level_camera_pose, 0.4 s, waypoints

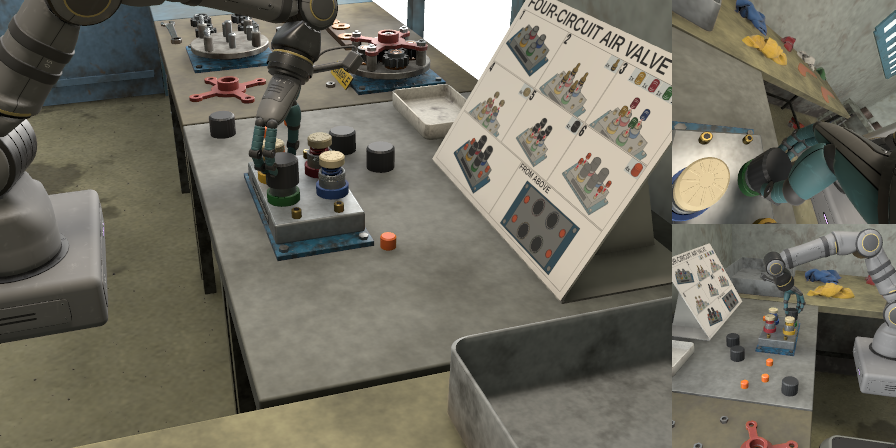R -88 461 1008, 0 100 0, -53 0 -85, 39, tips 13 13 105, 20 65 105, 5 64 106. Base. Camera 562, -1 49 87, 100 2 0
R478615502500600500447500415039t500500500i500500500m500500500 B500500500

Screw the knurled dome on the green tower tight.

R478615502499600500453500412040t500499500i500501500m500501500
